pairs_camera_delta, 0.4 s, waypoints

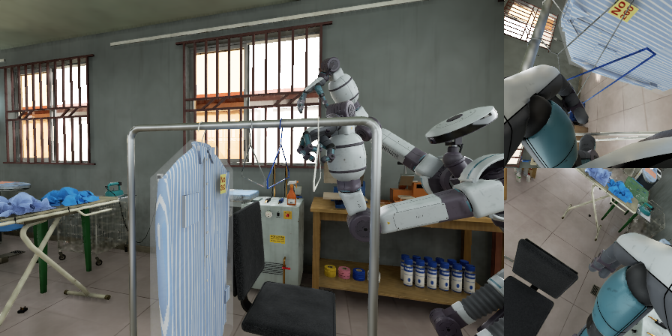R 346 -338 1432, 12 99 1, -96 12 26, 119, tips 21 -14 152, 30 130 154, 6 130 155. L 219 -22 834, 1 85 -53, 97 12 22, 9, tips 24 -37 134, 26 -79 135, 9 -55 93. Camera 1247, 1 -100 -4

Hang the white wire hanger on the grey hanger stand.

R: position x=+0 y=+0 z=+0 | L: position x=+0 y=-10 z=+4 rotation rx=+0.8 ry=-0.1 rz=+1.8 grip=+13 thumb thumb_x=+0 thumb_y=+10 thumb_z=+2 index index_x=-1 index_y=-10 index_z=+0 middle middle_x=+0 middle_y=+0 middle_z=+0
